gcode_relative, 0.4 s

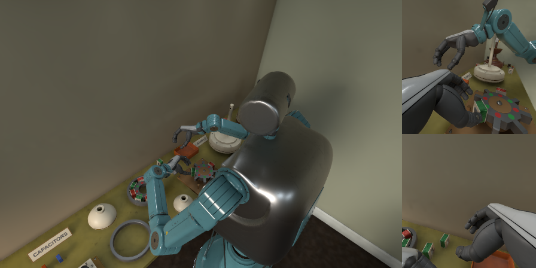R 521 -35 903, 7 60 -80, 100 -7 4, 40, tips 14 19 124, 21 74 125, 4 74 125. L 401 9 845, -44 -62 -65, -71 68 -17, 41, tips 14 -18 124, 21 -76 125, 4 -73 125. Base. Camera -104 570 1733, 47 -59 -65, -74 -67 8

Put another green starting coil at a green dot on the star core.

T1 G91 G1 X5.0 Y16.4 Z-12.4 A-3.8 B-4.6 C0.2 S40.0
T2 G91 G1 X23.9 Y50.5 Z16.7 A0.3 B1.7 C10.1 S39.8
T2 M100 (index) -0.5 0.6 1.0
T2 M100 (middle) 0.0 -0.6 1.0
